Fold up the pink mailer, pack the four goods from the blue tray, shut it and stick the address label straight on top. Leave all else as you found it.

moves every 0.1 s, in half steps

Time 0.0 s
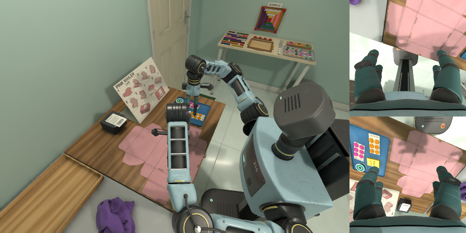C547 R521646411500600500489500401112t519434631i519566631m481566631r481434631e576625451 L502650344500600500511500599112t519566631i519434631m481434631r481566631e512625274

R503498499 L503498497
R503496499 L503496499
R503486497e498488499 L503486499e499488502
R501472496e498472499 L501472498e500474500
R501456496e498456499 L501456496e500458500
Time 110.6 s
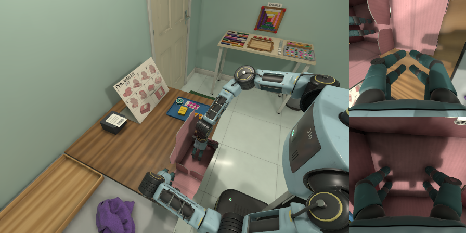C547 R536715383500600500457500410069t519457631i519543631m481542631r481457631e583612420 L490700335525586544459551425006t519511631i519489631m481489631r481511631e544653275

L434536514
hold
hold
Rm500502500
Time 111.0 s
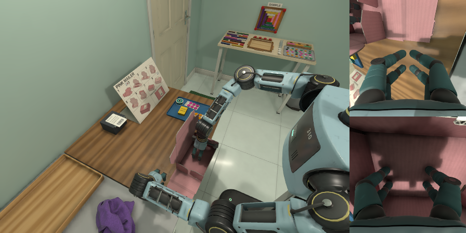C547 R536715383500600500457500410069t519457631i519542631m481542631r481458631e583612420 L482705336525586544459551424006t519511631i519489631m481489631r481511631e537646280

hold
Rr500500501
hold
Ri500501500 L500504500
R507512498 L500516500
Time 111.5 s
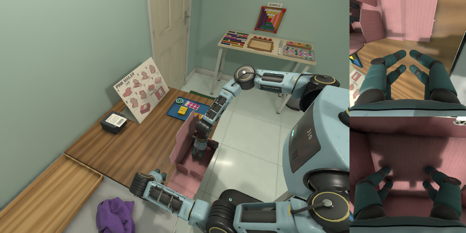C547 R536715383500600500457500410069t518457631i519542631m481542631r481458631e583612420 L482705336524587544458550424006t519511631i519489631m481489631r481511631e538646280

R507508498t501502500m500503500r500499500 L502530501500502500500
R507502498 L502538501
R505498497 L502540501
R505496497 L504534499
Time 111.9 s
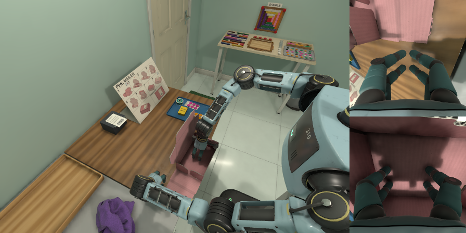C547 R536715383500600500457500410068t519458631i519543631m481544631r481458631e583612421 L482710336525586544458550425006t519511631i519489631m481489631r481511631e537645282

Rt500501500m500501500 L507526498499500502500
Rt499500500m500499500 L513516494
Rt499498500 L516508490
L520502490
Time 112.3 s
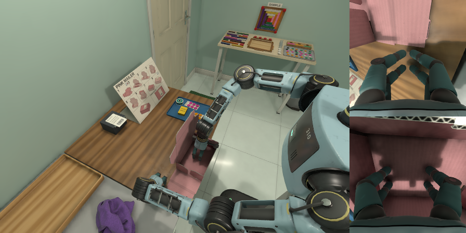C547 R536714383500600500457500410068t519459631i519543631m481544631r481457631e583612421 L483714336524587544458550424006t519511631i519489631m481489631r481511631e537646282

Rm500499500 L523500489
R502500501 L523500487
L523498487
L523500487
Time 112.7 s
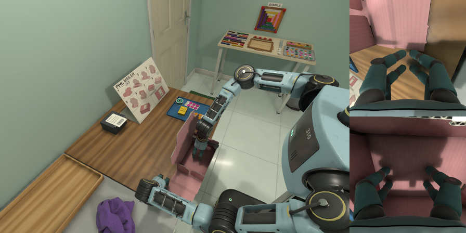C547 R536714383500600500457500410070t518457631i519543631m481544631r481457631e583612421 L486714334524587543457550424005t519511631i519489631m481489631r481511631e541650278

L523496489
L518472491500500500500
L516448490501498504500
L530448480501494517500
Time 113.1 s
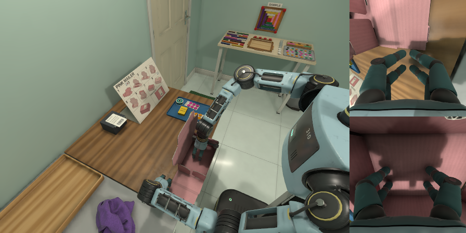C547 R536714383500600500457500410070t518457631i519543631m481544631r481457631e583612421 L489711332523587544457549424005t519511631i519489631m481489631r481511631e544653275

L549464466501490530500
R503502499 L565486456499488540500
R503506499 L573498452500488544500e621544414
R503510499 L573504451500488544500
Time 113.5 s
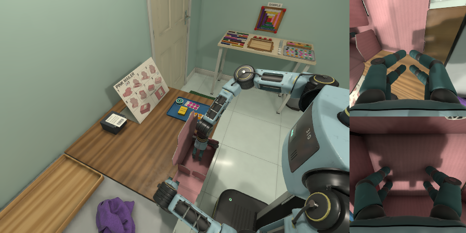C547 R536715383500600500457500410070t518457631i519543631m481544631r481457631e583612421 L497707326503590544453540421005t519511631i519489631m481489631r481511631e560661261

R502514501 L573508451500486544500
R502516501 L573508451500486544500
Rr500501500 L573510452500486544500
R504518501 L572510454501486547500e640482441
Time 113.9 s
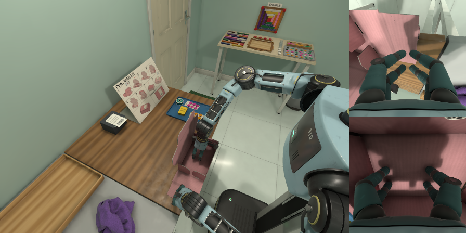C547 R536715383500600500457500410070t518456631i519543631m481543631r481456631e583613420 L508708318477587543451528417005t519511631i519489631m481489631r481511631e581662248

L570510454499486546500e644470453
L571510452499486546500e649460465
Rt500501500r500502500 L571510452499486546500e648450480
Rm500499500 L571510452499486546500e649442497
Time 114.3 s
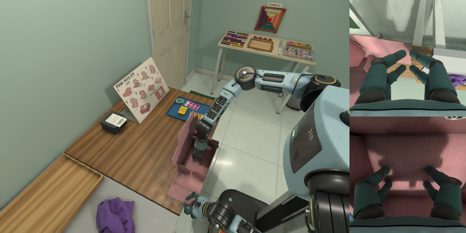C547 R536715383500600500457500410070t518456631i519543631m481543631r481456631e583613420 L519709310452578540452515413005t519511631i519489631m481489631r481511631e605657242

L571510452499486546500e647436519
Rt500502500 L571510452499486546500
L568510455499486546500
Rt501502501i500499500 L549508468499490534500
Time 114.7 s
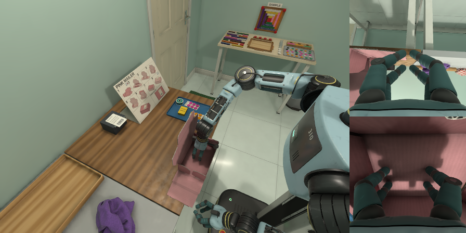C547 R536715383500600500457500410070t518457630i519543631m481543631r481456631e583613420 L530710302431563536457504410005t519511631i519489631m481489631r481511631e628646246

Rr500502501 L529506482
R502516501
Rr500502501
Ri500499501r500503501
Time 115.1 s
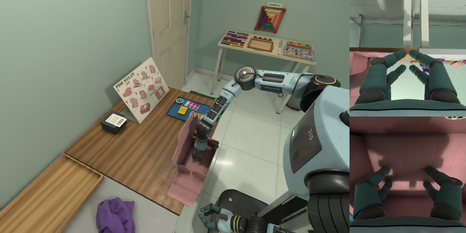C547 R536715383500600500457500410070t519457631i519543631m481543631r481456631e583613420 L533711300425557534459500409005t519511631i519489631m481489631r481511631e634643250

hold
hold
Rm500498501
L497502503
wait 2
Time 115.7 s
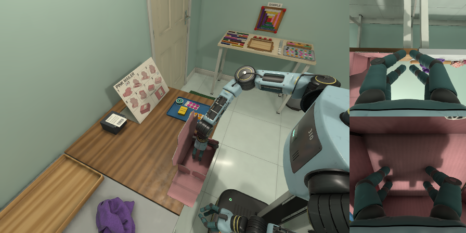C547 R536715383500600500457500410070t519457631i519543631m481543631r481457631e583613420 L533711300425557534459500409005t519511631i519489631m481489631r481511631e634643251

Rr500504500
Rt500502500
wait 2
L495518503t500512500i500488500m500488500r500512500
Ri500498500 L489536503500502500500t500523500i500476500m500477500r500523500
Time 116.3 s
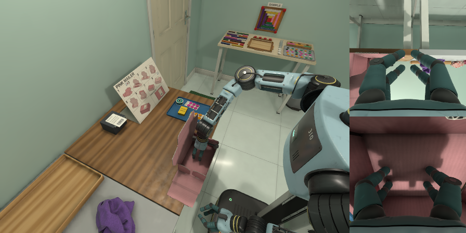C547 R536715383499600500457500410070t519457631i519543631m481543631r481457631e583613420 L533712300425557534459500409018t519517631i519484631m481483632r481517631e633643251

L484552503i500479500
Rt500502501m500497500 L484556505498504499500r500513500
L484556505
Rt500503501 L483554507
